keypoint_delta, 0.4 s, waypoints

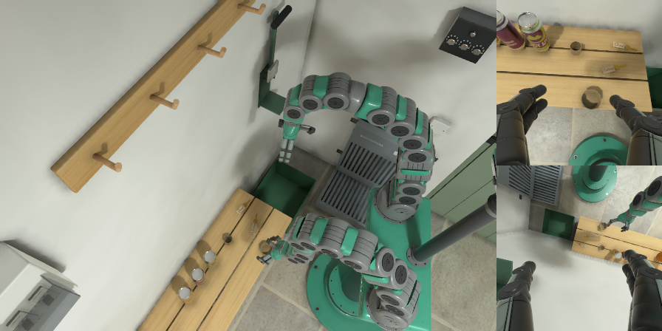R 169 1163 734, 0 100 0, -23 0 -97, 126, tips 0 -75 146, 12 74 147, -12 74 147. L 115 1680 474, -45 85 28, 52 0 86, 94, tips 0 55 147, 12 -56 147, -12 -56 147. Camera 1864, 1 88 48, 100 -2 0

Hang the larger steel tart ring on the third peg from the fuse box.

R500500500500500500500500500 L546592508481480513477479527t500495500i500505500m500505500
